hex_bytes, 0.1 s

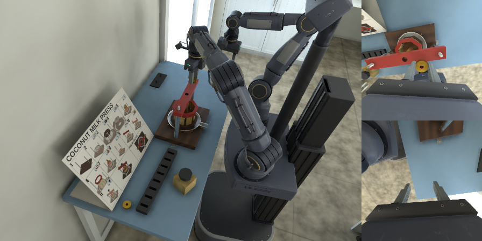R 284 751 1173, 0 100 -1, -92 0 40, 60. L 109 742 997, 1 100 -1, 55 1 83, 31. Base. Camera 1005, 5 72 70, 100 -7 0

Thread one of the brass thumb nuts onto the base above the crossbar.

8008008008008008007368918C17D9800800800FCE800800800
